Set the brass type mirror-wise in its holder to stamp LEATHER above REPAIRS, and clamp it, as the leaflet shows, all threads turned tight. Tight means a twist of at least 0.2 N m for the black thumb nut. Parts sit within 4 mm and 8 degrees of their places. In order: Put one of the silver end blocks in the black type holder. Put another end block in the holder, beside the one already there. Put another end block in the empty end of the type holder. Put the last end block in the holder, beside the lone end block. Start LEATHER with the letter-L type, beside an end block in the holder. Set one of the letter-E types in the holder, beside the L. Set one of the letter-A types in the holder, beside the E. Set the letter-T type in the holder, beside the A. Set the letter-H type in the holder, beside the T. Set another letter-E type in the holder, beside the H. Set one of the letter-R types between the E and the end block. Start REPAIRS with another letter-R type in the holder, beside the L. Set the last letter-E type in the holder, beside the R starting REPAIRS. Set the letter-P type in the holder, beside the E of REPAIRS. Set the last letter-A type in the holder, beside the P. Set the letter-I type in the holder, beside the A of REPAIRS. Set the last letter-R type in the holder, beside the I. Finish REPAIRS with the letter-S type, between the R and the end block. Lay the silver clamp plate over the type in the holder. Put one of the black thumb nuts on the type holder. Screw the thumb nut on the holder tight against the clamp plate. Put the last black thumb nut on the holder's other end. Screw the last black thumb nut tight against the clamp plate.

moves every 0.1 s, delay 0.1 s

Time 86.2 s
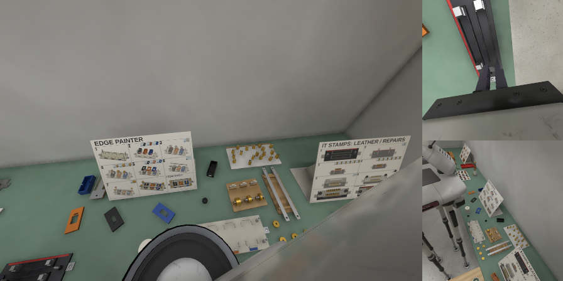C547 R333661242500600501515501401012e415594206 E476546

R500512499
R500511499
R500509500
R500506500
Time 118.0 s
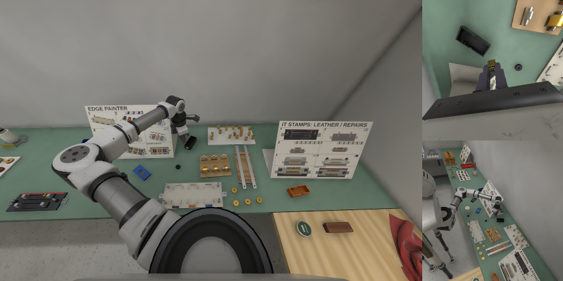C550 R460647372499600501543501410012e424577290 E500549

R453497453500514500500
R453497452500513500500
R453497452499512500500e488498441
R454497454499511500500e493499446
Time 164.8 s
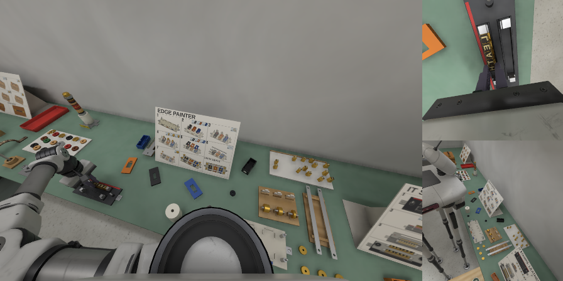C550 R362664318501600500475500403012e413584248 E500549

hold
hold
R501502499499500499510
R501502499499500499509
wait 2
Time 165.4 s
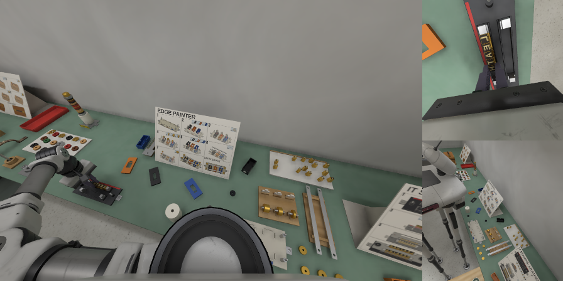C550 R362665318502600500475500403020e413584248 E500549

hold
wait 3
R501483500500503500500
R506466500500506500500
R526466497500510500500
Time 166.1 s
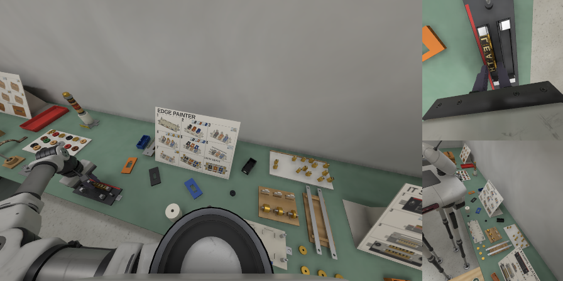C550 R363662318502600499473500404021e413583247 E500549

R548476495500515500500
R559486494500518500500
R563492494500520500500
R564496494500522500500
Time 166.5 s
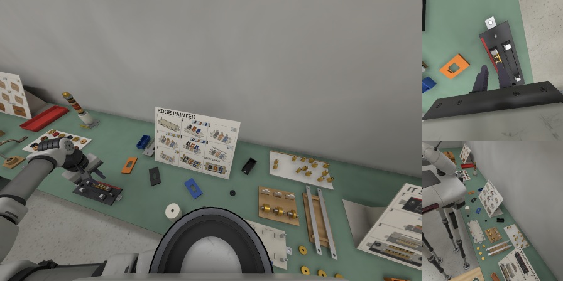C550 R380651317501600499454500411021e413573236 E500549

R564498494500524499500
R564499494500525499500
R564500494500526499500e502498492
R564500495500527500500e501498498
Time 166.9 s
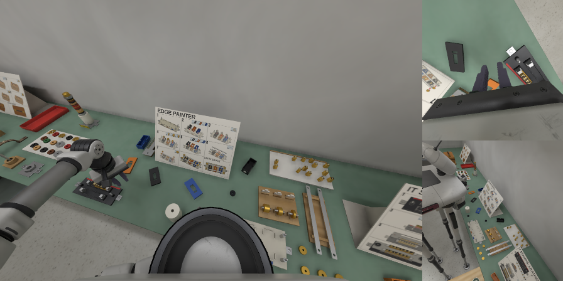C550 R408650315500600499426499433021e415569228 E500549

R565500496500529499500e500498505
R564500497500530499500e498500509
R564500499500530499500
R564500501500531500500
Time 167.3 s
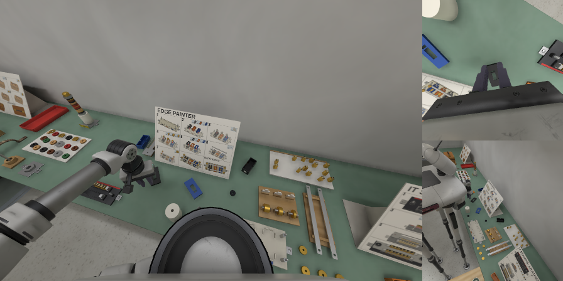C550 R436649313500600499405499470021e415568229 E500549

R564501503500532500500
R564500506500532499500
R563500510500532499500
R562500514500533499500
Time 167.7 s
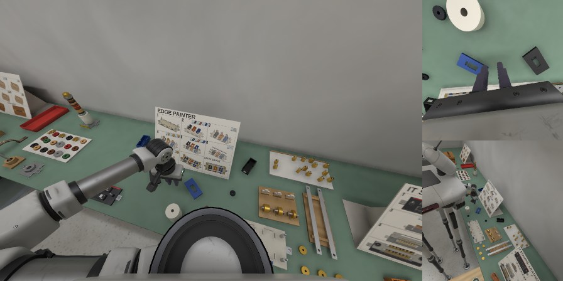C550 R464650315499600499402499518021e413568245 E500549

R561500516500533499500e510508568
R562500514500533500500e516509570
R563500509500532500500
R563500503500532499500
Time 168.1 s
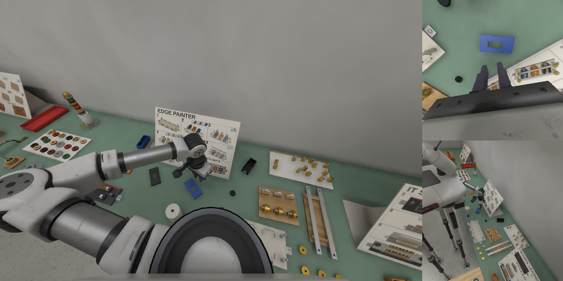C550 R491650322499600499423500563021e418570275 E500549

R563500498500533499500
R563500499501532499500
R563500502501531499500
R563500506500531499500
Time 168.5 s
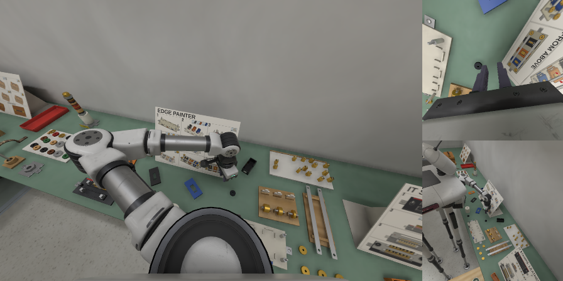C550 R519650323499600500462500593021e433572304 E500549

R563500509500531499500e556508546
R562500511500530500500e559509540
R562500513500528500500
R562500515500527499500
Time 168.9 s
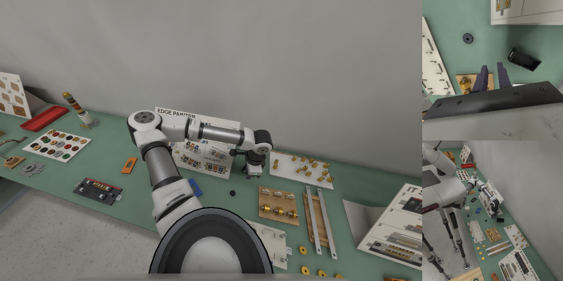C550 R546650327499600500508500600021e458575325 E500549

R561500517500526499500
R560500518501525499500
R560500519501524499500
R561500519500522500500
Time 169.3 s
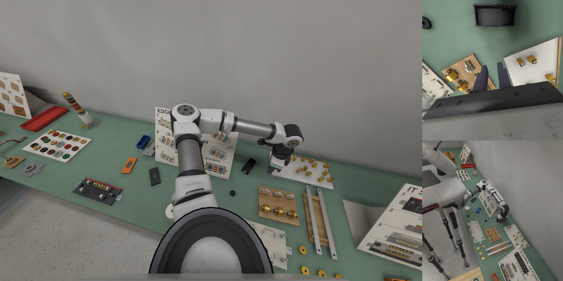C550 R573650334500600500547500588021e485577336 E500549

R561501519500520500500
R559502519501518499500
R553504517501516499500
R539509513501512499500
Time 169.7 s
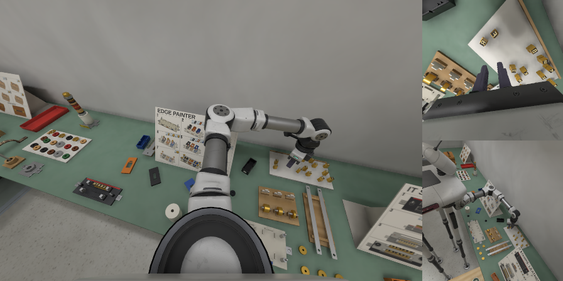C550 R600650342499600499572501569021e511579337 E500549

R523513509501508499500
R509509506
R502503503
hold
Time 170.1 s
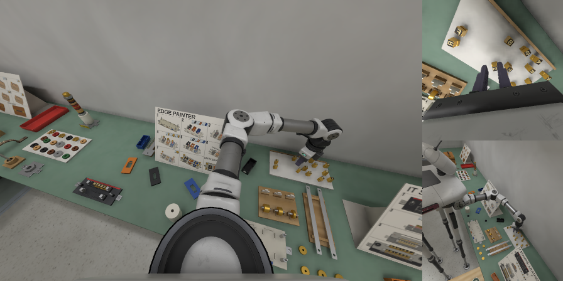C550 R612654346500600500581500559021e524582335 E500549

R500500500500500500500
hold
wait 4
R507508490
R513515482500501500500
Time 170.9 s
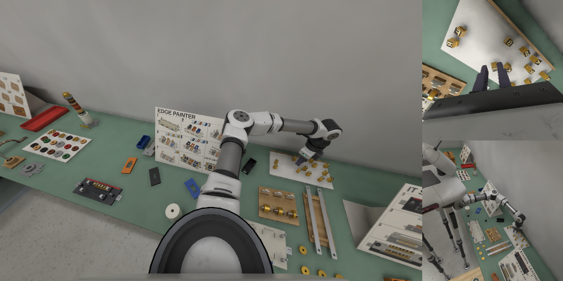C550 R612654347500600500581500559021e524582335 E500549

R510516486
R504512496
R500511500
R500510500
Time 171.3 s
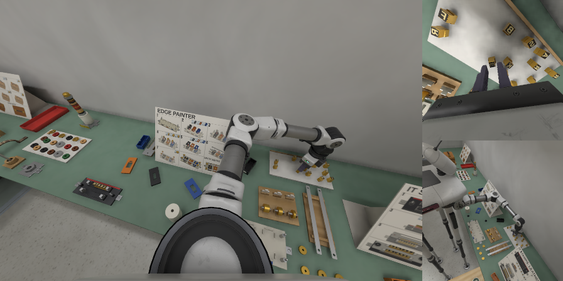C550 R616660341500600500581500558021e528585334 E500549

R500508500
R500505500
hold
hold
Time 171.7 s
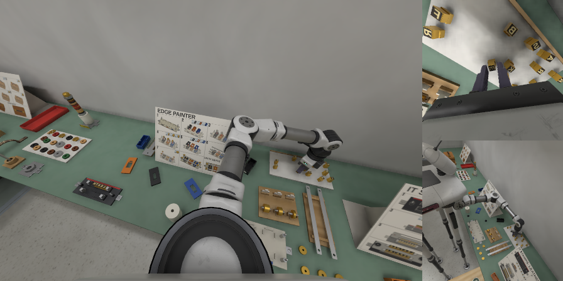C550 R616664341500600500581500558021e528587333 E500549

R500500500500500500479
hold
hold
hold
hold
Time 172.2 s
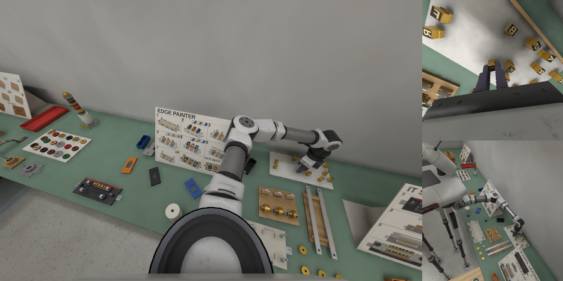C550 R616664341500600500581500558012e528587333 E500549

hold
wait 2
R500481500500499500500
R496463499500498500500
R476460495500492500500
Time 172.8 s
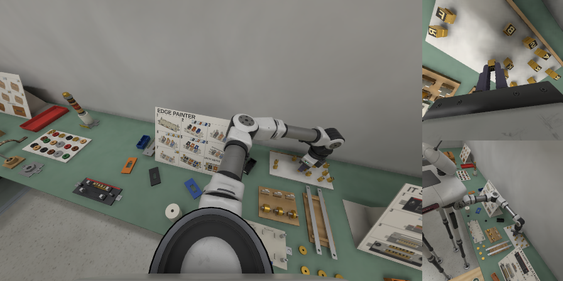C550 R616658341500600500581500559012e528586334 E500549

R455469489500486500500
R442480487500483500500
R437489485499481500500
R435495484499478500500
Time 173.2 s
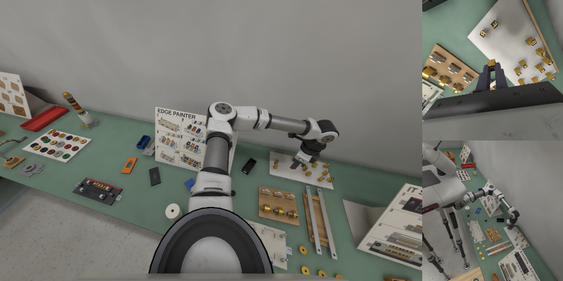C550 R596647336501600501567499575012e510576337 E500549

R435498484499476501500
R434500484499475501500
R434500485499474501500
R434500486499473500500e434498478
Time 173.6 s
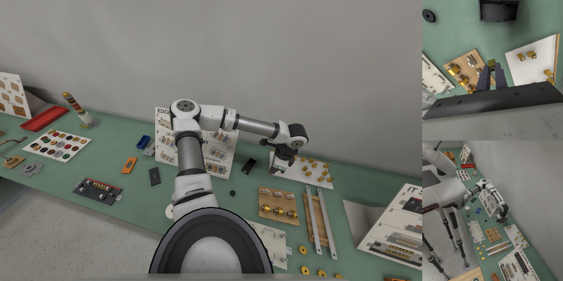C550 R567646329501600501536499593012e482573335 E500549

R434501487499472500500
R434501488499470501500
R434500491499469501500
R433500494499468500500
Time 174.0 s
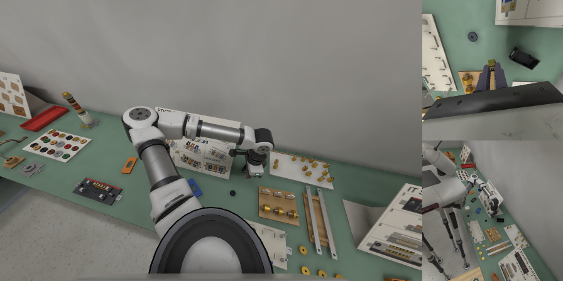C550 R539646323500600500493500600012e454571322 E500549

R432501498500468500500
R433501502500467501500
R434500504499467501500e457497436
R434500501499467500500
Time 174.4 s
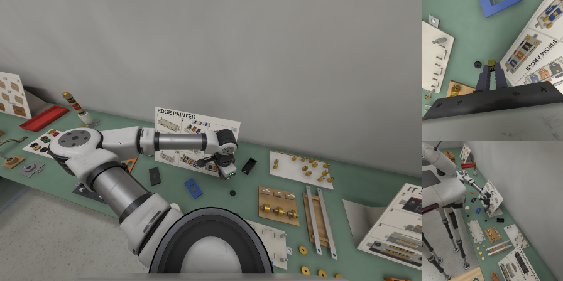C550 R510646322500600500447500585012e429568297 E500549

R434500496500467500500
R434500490500467501500
R435500485500466501500
R436500485500466501500
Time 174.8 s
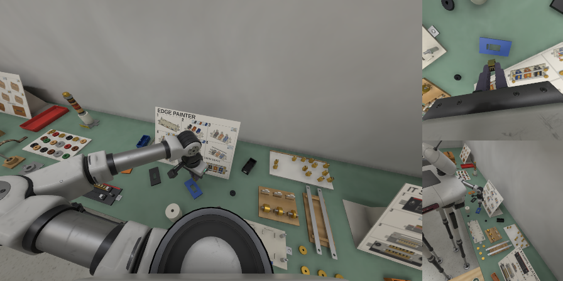C550 R481646319500600500412500548012e416566265 E500549

R435500488500467501500
R434500492500468500500
R434500496500468500500e504501458
R434500500500468500500e504503471
